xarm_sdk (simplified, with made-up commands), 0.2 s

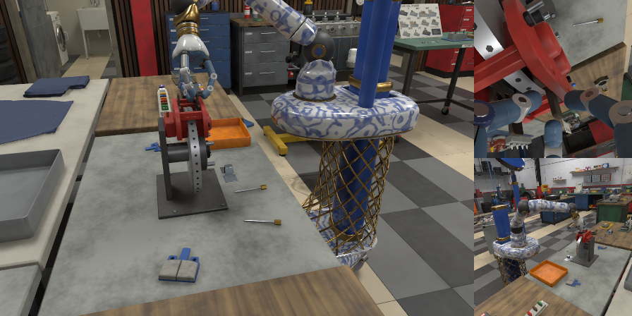R 536 310 1065, 1 60 -80, -53 68 50, 26, tips 0 -21 147, 18 10 146, -18 11 146. Base. Camera 630 1157 1318, -20 -87 -46, -97 23 -1
arm.set_servo_cartesian([536.1, 309.9, 1064.7, 147.8, 18.8, -153.8])
arm.set_gripper_position(154)
arm.move_thumb(0.0, -20.7, 146.7)
arm.move_index(18.0, 10.4, 146.3)
arm.move_middle(-18.1, 10.8, 146.4)
base.move(0.0, 0.0, 0.0)

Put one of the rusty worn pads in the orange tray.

arm.set_servo_cartesian([535.6, 311.6, 1061.9, 147.8, 18.9, -154.1])
arm.set_gripper_position(101)
arm.move_thumb(0.0, -15.5, 146.7)
arm.move_index(14.0, 8.4, 146.3)
arm.move_middle(-14.2, 8.8, 146.4)
base.move(-0.1, 0.0, 0.0)
